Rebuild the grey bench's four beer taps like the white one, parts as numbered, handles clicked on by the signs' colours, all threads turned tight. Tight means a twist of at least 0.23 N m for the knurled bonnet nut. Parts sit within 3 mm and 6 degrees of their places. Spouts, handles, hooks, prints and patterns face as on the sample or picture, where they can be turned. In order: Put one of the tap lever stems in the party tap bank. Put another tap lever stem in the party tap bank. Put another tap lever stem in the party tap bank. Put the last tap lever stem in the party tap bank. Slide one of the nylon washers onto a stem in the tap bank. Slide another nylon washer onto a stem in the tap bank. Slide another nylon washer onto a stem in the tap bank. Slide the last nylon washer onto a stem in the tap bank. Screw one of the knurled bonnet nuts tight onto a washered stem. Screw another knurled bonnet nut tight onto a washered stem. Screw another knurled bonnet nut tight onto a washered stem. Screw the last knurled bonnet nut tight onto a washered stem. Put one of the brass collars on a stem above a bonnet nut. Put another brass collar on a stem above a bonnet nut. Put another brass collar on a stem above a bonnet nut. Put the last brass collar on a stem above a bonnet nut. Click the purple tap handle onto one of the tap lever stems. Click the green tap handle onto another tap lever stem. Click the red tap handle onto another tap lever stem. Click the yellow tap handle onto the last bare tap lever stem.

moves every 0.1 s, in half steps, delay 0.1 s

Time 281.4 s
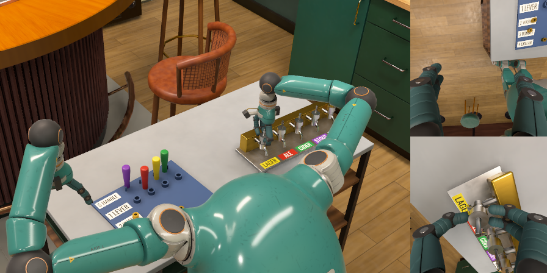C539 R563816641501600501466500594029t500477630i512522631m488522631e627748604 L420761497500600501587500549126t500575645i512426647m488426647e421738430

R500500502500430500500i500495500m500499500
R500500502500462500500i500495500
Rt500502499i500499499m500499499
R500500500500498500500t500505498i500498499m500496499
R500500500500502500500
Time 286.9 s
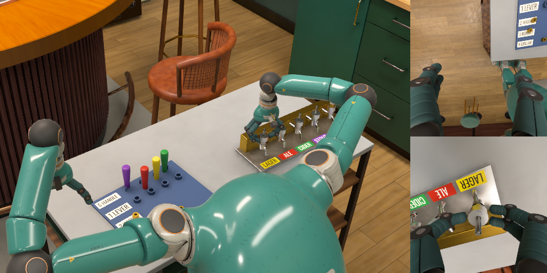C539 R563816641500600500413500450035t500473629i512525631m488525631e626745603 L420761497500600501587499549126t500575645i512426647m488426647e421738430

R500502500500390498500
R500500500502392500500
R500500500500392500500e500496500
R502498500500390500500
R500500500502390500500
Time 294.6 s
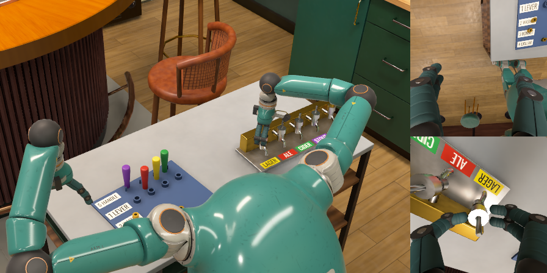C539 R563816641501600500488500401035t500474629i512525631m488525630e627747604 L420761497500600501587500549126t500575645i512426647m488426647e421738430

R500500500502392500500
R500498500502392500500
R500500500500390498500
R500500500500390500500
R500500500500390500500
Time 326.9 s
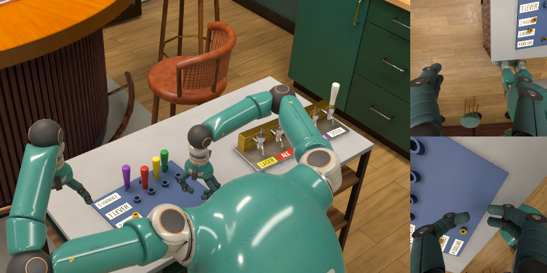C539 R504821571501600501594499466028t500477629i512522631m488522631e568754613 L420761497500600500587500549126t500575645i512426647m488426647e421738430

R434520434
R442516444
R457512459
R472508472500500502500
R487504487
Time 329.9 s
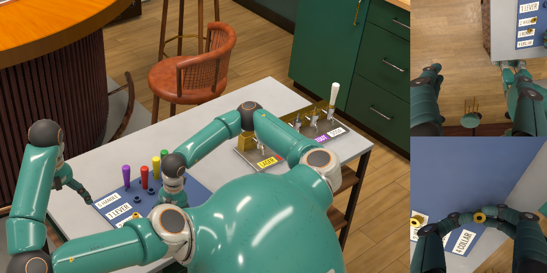C539 R487833557500600501594501466013t500484629i512513630m488514630e544763602 L420761496500600501587499549126t500575645i512426647m488426647e421738430

R554470555500500498500
R568472568i500498500
R573472574t500503499i500497499m500495498
R573472576
R573472576500500498500t500504499e602470522
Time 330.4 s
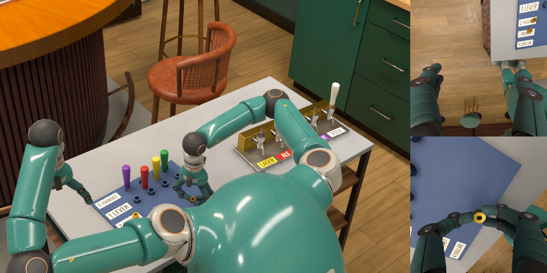C539 R506824576500600501594500466012t500484629i512512630m488514631e570756613 L420761497500600501587499549126t500575645i512426647m488426647e421738430

R573472574e601468514
R573472576500500498500t500504498e601472506
R573474576e598476498
R573472576500500496500
R573472576
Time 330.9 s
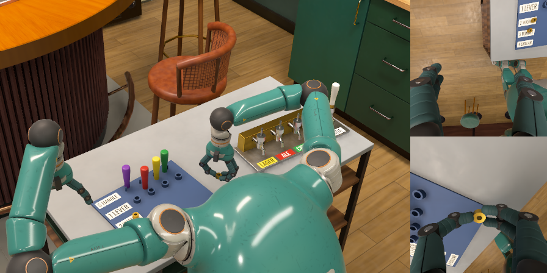C539 R525817594502600500594499466012t500484629i512512631m488514631e592750614 L420761497500600501587499549126t500575645i512426647m488426647e421738430

R571472574
R573472576500500498500
R573472576
R573472574498500498500
R573472576
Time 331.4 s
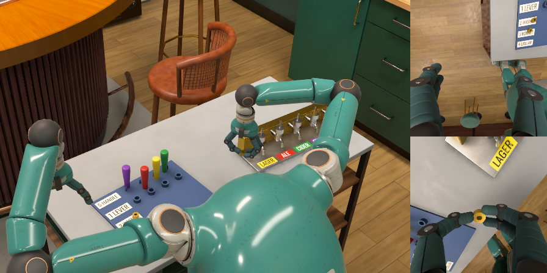C539 R547808616503600499594497466012t500484629i512512631m488514631e619744607 L420761497500600501587499549126t500575645i512426647m488426647e421738430

R573472576500500498500e548480471
R571472576
R571472574500500498500
R573472574
R573472574502500498500
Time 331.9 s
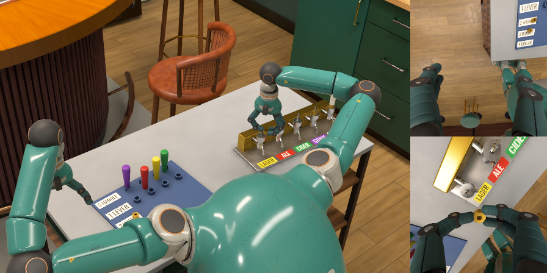C539 R567800637504600498594495466012t500484629i512512631m488514631e630741601 L420761497500600501587499549126t500575645i512426647m488426647e421738430

R573472576502500496500
R573472576
R571476576m500494497
R571484574t500504498
R562502564i500497499
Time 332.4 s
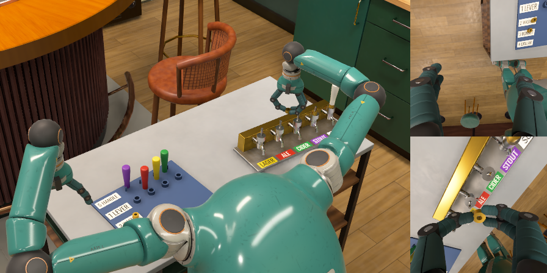C539 R586794655506600498594494466012t500484629i512512631m488514631e631741599 L420761497500600501587499549126t500575645i512426647m488426647e421738430

R551520553500500498500t500505498
R530530532e490506507
R511530513m500493496
R502516504
hold
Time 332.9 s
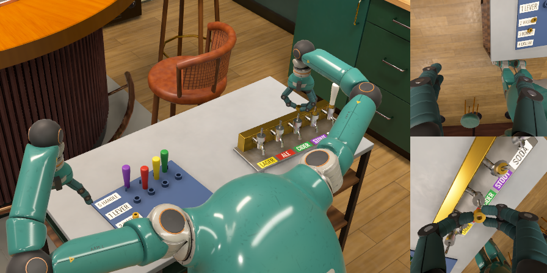C539 R595800665506600498594493466012t500484629i512512631m488514631e629743601 L420761497500600501587500549126t500575645i512426647m488426647e421738430

hold
R502506500500500504500
R506510502498500506500
R506512502498500506500
R502514502498500504500
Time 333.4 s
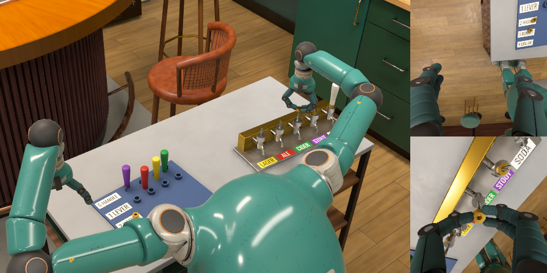C539 R596801665504600497594496466012t500484629i512512631m488514631e630743601 L420761497500600501587499549126t500575645i512426647m488426647e421738430

R502514502
R500510500
R498508500
R500508500
R500510500
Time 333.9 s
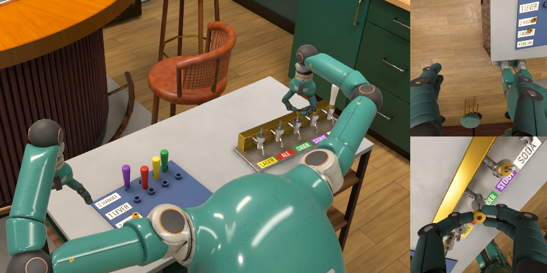C539 R596804665502600497594497466012t500484629i512512631m488514631e630744601 L420761497500600501587500549126t500575645i512426647m488426647e421738430

R500512500
R500518500
R500522500
R500524500
R500526500
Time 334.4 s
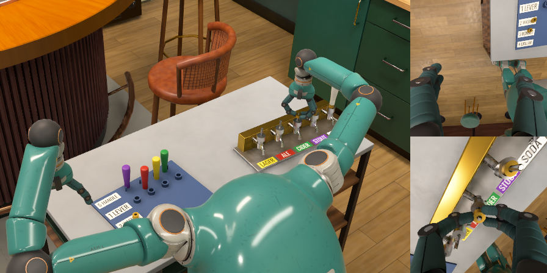C539 R596809665502600497594497466012t500484629i512512631m488514631e630745601 L420761497500600501587500549126t500575645i512426647m488426647e421738430

R500520500
R500512500t500503499i500498499m500495497
R500506500t500501500i500499500m500498499
Rt500499500i500501500m500501500
Rt500498500i500502500m500502500
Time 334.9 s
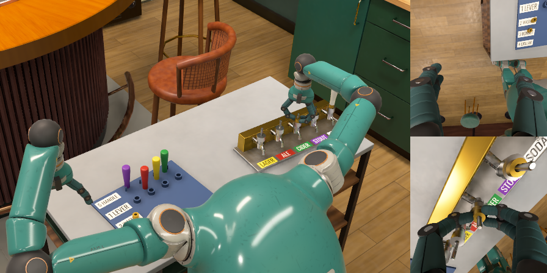C539 R596813665502600497594497466013t500484630i512512631m488514631e630747602 L420761496500600501587499549126t500575645i512426647m488426647e421738430

Rt500497500i500504500m500504500
Rt500497500i500504500
Rt500497500
Rt500497500
hold
Rt500499500
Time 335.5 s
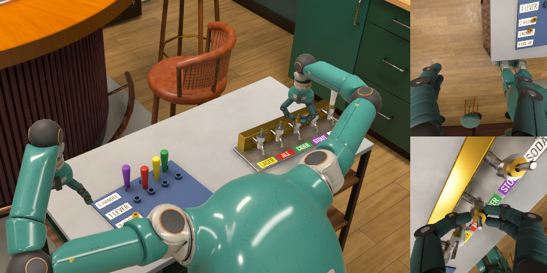C539 R596813665502600497594497466021t500479629i512517631m488518631e630747602 L420761497500600501587500549126t500575645i512426647m488426647e421738430

Rt500501500
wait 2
R500482500
R498460498t500497500i500506500m500504500
R496438494i500505500
R487428489
R464442470500498500500
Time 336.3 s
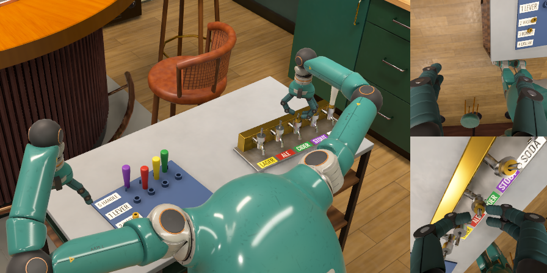C539 R596803664502600497594497466026t500478629i512521631m488521631e630743601 L420761497500600501587500549126t500575645i512426647m488426647e421738430

R441464450
R428488436498496500500
R421502431498496500500e498490498
R417512429500496500500
R417516429500494500500
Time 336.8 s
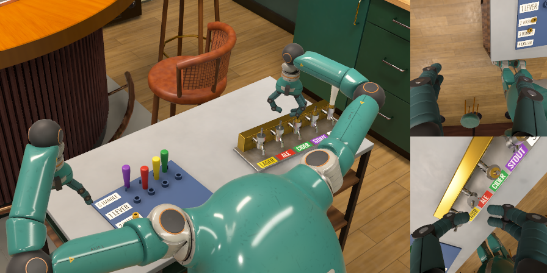C539 R580797651503600497595497469028t500477629i512522631m488522631e631741600 L420761497500600501587500549126t500575645i512426647m488426647e421738430

R419520431500492502500
R419518431500492502500
R419518431500492502500
R419516431500492502500e457504525
R419516431500494500500e447502525
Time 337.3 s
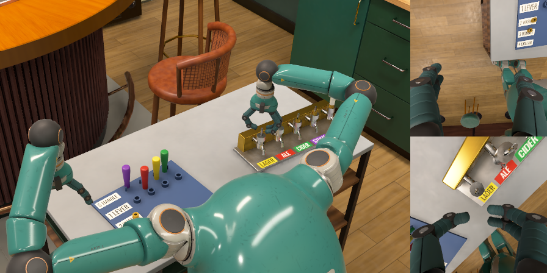C539 R555802630502600498597498476028t500477629i512522631m488522631e622742605 L420761497500600500587500549126t500575645i512426647m488426647e421738430

R417518429500494500500e444504526
R419518429500492502500
R419516431500492502500
R419518431500492502500
R419516431500492502500
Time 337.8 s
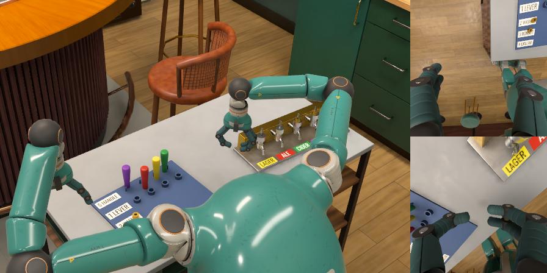C539 R535806613502600499598498482028t500477629i512522631m488522631e608744611 L420761497500600501587500549126t500575645i512426647m488426647e421738430

R417516429500492500500
R417516429500494500500
R419518431500494502500e408510502
R419518431500492502500e405506494
R419518431500492502500
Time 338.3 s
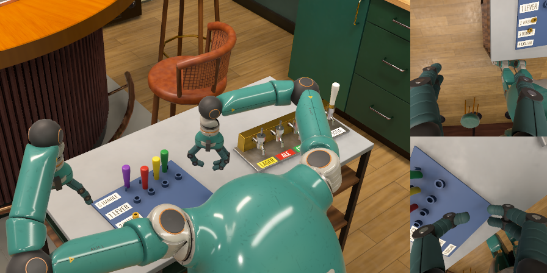C539 R510811593501600500599499489028t500477629i512522631m488522631e577748614 L420761497500600501587500549126t500575645i512426647m488426647e421738430

R419518429500492502500
R419518431500492500500
R419516431500494502500
R419516429500494502500
R419516429502494502500
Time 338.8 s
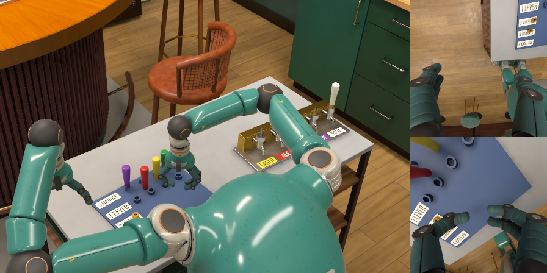C539 R489816575501600501600499496028t500477629i512522631m488522631e555752608 L420761497500600500587500549126t500575645i512426647m488426647e421738430

R419516431502494502500
R422518433
R430524440
R443528450500498502500
R464530468
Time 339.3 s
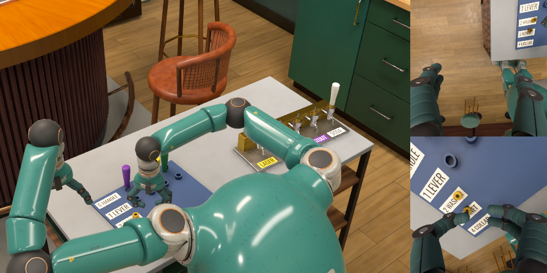C539 R466822556501600502600499500028t500477629i512522631m488522631e529757590 L420761497500600501587500549126t500575645i512426647m488426647e421738430

R483526485
R494516496
hold
hold
hold
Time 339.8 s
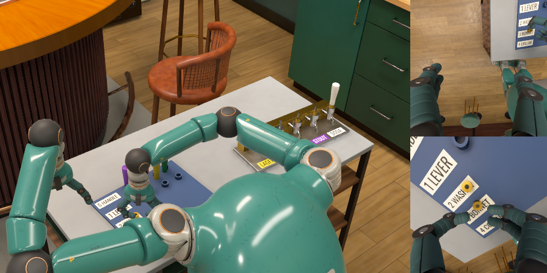C539 R462826553500600502600500500028t500477629i512522631m488522631e527759588 L420761497500600501587500549126t500575645i512426647m488426647e421738430

R500508500
R498518502498500498500
R498526502
R498532502
R500532502
R500526500t500505501i500496500m500495500
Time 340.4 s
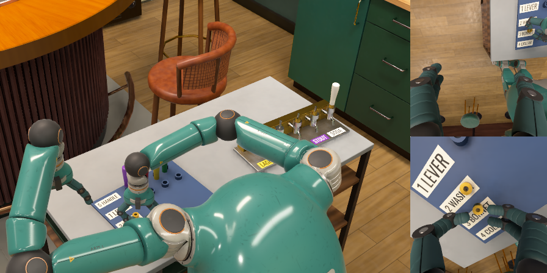C539 R462832553501600501600499501028t500477629i512522631m488522631e527762588 L420761497500600501587500549126t500575645i512426647m488426647e421738430

R500518500t500506501i500495500
R500510500t500505500i500495500m500495500
R500504500t500503500i500495500m500494500
Rt500502500i500495500m500495500
Rt500502500i500495500m500494500
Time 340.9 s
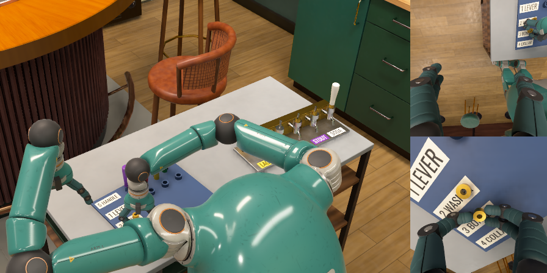C539 R462836553501600501600499501017t500483630i512516631m488516631e527765587 L420761497500600501587500549126t500575645i512426647m488426647e421738430

Rt500501500i500495500m500494500
Rt500498500i500500499m500497500
Rt500501499i500499499m500499499
Rt500504497i500498498m500499498
hold
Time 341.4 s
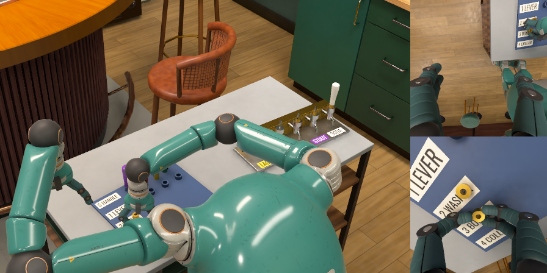C539 R462836553501600501600499501013t500482630i512513631m488511631e527765587 L420761497500600501587500549126t500575645i512426647m488426647e421738430

R500498500t500505498i500497499m500498499
R500488502i500496499m500497499
R504476504
R519470517t500503499
R536468534i500496498m500497498
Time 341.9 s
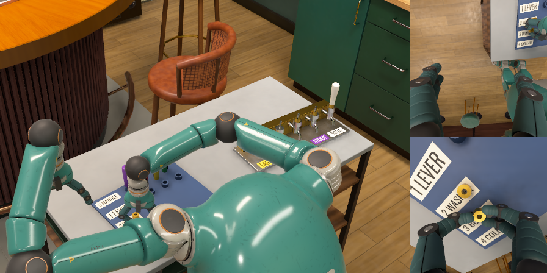C539 R463833554501600501600499501011t500484629i512513631m488512631e528762589 L420761496500600501587499549126t500575645i512426647m488426647e421738430

R557468552
R570470564
R577472569m500496498e578472559
R577472571500500498500i500495498
R577472569500500496500t500504498i500495497
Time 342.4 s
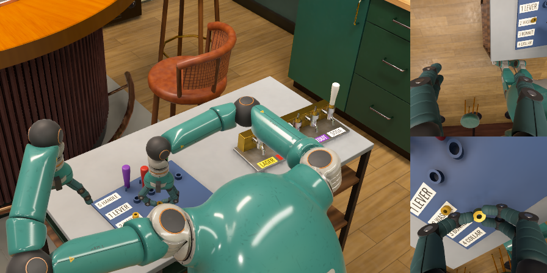C539 R478825568500600501600500500011t500484629i512513631m488511631e543757602 L420761497500600501587499549126t500575645i512426647m488426647e421738430

R577472569
R577472569
R577472569500500498500
R577472571500500496500
R577472571
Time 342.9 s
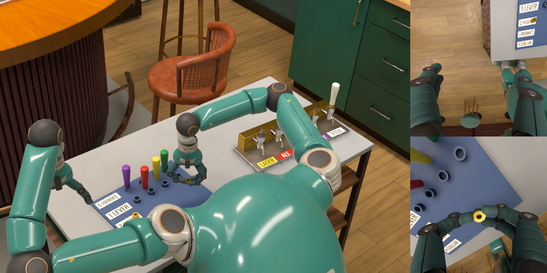C539 R502816589502600501600498500011t500484629i512513631m488511631e573750613 L420761497500600501587499549126t500575645i512426647m488426647e421738430

R577472569
R577472569500500496500e584474501
R577470569
R577470571
R577474569502500498500
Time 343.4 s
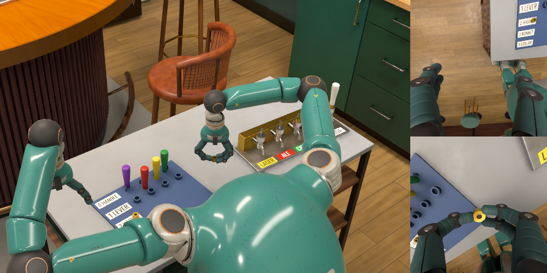C539 R523808608504600500600496500011t500484629i512513631m488511631e598745613 L420761497500600501587499549126t500575645i512426647m488426647e421738430

R577472571
R577470571500500498500
R577472569500500496500
R575472569
R575472569e545486481
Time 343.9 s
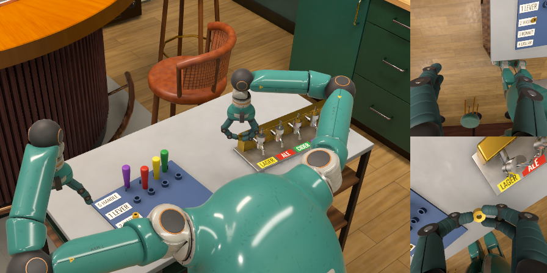C539 R543801625506600500600494500011t500484629i512513631m488511631e613742609 L420761497500600501587499549126t500575645i512426647m488426647e421738430

R568482564e537484480
R560492554e529494486
R540508536
R519516519
R506514508
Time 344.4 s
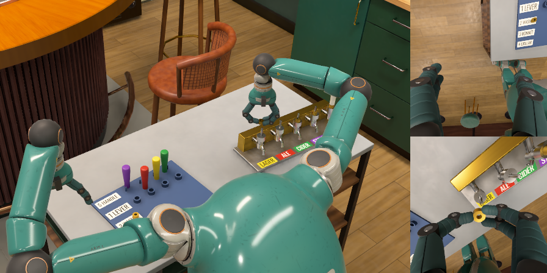C539 R560798640506600500600494500011t500484629i512513631m488511631e622741605 L420761497500600501587499549126t500575645i512426647m488426647e421738430

hold
R500500500
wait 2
R500506500502500498500
R502510502504500498500
R502512504504500498500
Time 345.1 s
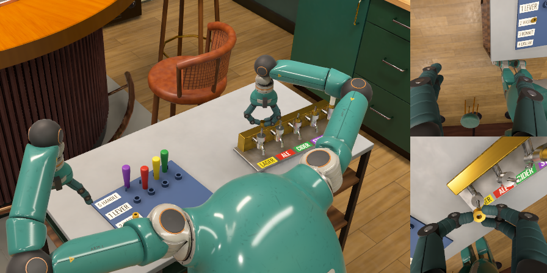C539 R561800641507600501600493500011t500484629i512513631m488511631e622741605 L420761497500600501587500549126t500575645i512426647m488426647e421738430

R502512502504500498500
R500512500
R500510500
R498508500
R498508500
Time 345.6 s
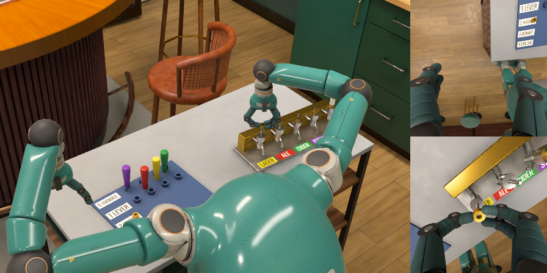C539 R561803642508600503600492500011t500484629i512513631m488511631e622742605 L420761497500600501587500549126t500575645i512426647m488426647e421738430

R500508502
R500512500
R500518500
R500522500
R500526500
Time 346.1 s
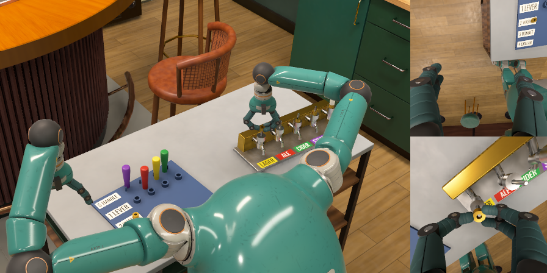C539 R561807642508600503600492500011t500484629i512513631m488511631e622744605 L420761497500600501587500549126t500575645i512426647m488426647e421738430

R500526500
R500520500
R500514500t500503499
Rt500501500i500498499m500499499
Rt500499500i500501500m500501500
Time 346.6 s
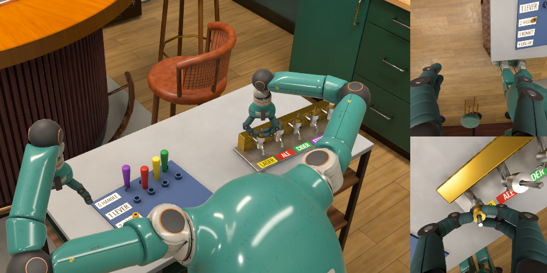C539 R561813642508600503600492500011t500484629i512513631m488511631e622745606 L420761497500600501587500549126t500575645i512426647m488426647e421738430

Rt500498500i500502500m500502500
Rt500496500i500504500m500504500
Rt500496500i500504500m500504500
Ri500504500m500504500
Rt500499500m500503500
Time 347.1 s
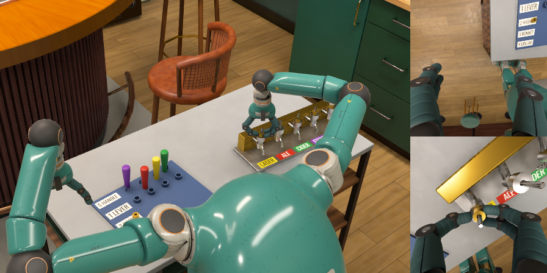C539 R561813642508600503600492500018t500481629i512516631m488515631e622745606 L420761497500600501587500549126t500575645i512426647m488426647e421738430

Rt500501500m500503500
hold
Rm500501500
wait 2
R500482500
R500462498t500497500i500503499m500503499
R494446494
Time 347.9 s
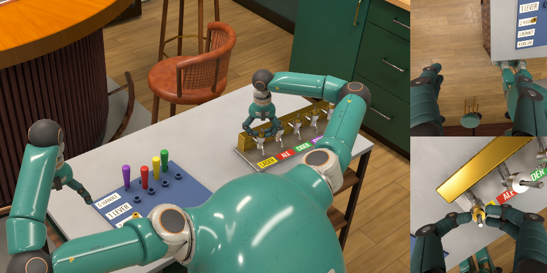C539 R561811642508600503600492500021t500481629i512519631m488518631e622745606 L420761497500600501587500549126t500575645i512426647m488426647e421738430

R485446489t500497500i500503500m500503500
R462464470
R437488452e467492514
R422508441498500502500e453498519
R418518437e445508521
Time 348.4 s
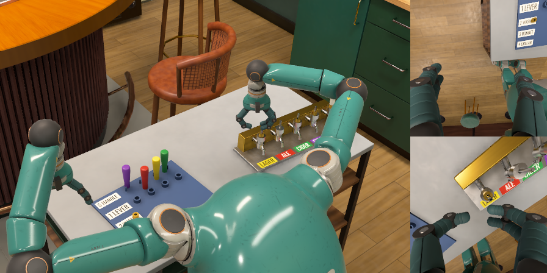C539 R551801634508600503600492500027t500477629i512522631m488521631e615742608 L420761497500600500587500549126t500575645i512426647m488426647e421738430

R418524435e439512522
R416524435500500502500e431512520
R416524433e429510517
R416524435498500504500
R416524435
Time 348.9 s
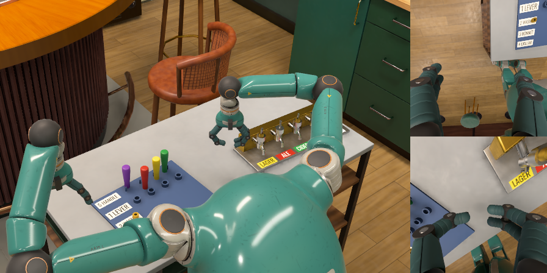C539 R530807618507600503600493500027t500477629i512522631m488521631e600744613 L420761497500600501587500549126t500575645i512426647m488426647e421738430

R418526435498500502500
R416522435
R418522435498500504500
R418522435e411512490
R418522435
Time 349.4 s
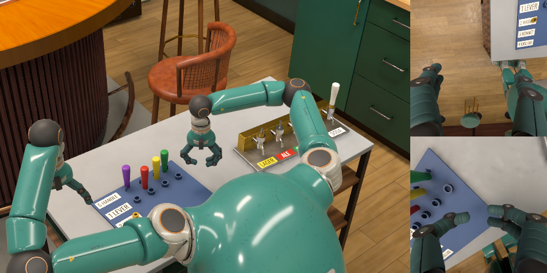C539 R504814598504600502600496500027t500477629i512522631m488521631e572750613 L420761497500600501587500549126t500575645i512426647m488426647e421737430

R416524433500500502500
R416522435500500504500
R418524435498500504500
R418524435
R416524435
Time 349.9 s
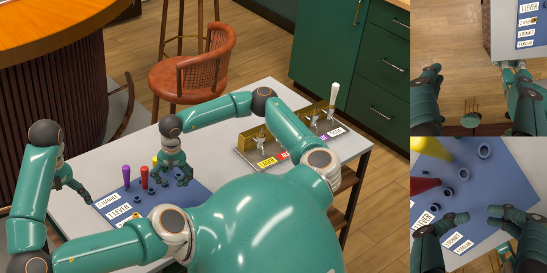C539 R481820581502600501600498500027t500477629i512522631m488521631e547755604 L420761497500600501587500549126t500575645i512426647m488426647e421738430

R418522437500500502500
R426520441
R437516450
R454512463
R471508478500500502500
